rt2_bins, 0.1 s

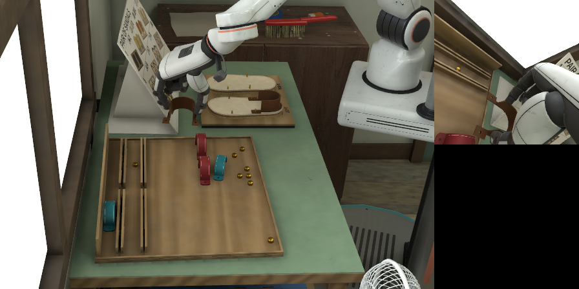R 556 423 125, 3 -27 -96, 100 9 0, 37, tips 22 27 177, 21 107 178, 9 64 89, -14 60 80, -31 60 72. Base. Camera 86 1765 923, 23 -81 -54, -96 -29 4

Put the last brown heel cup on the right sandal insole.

0 122 107 132 128 128 107 214 128 128 128 128 128 128 128 128 128 128 128 128 128 128 128 128 128 128
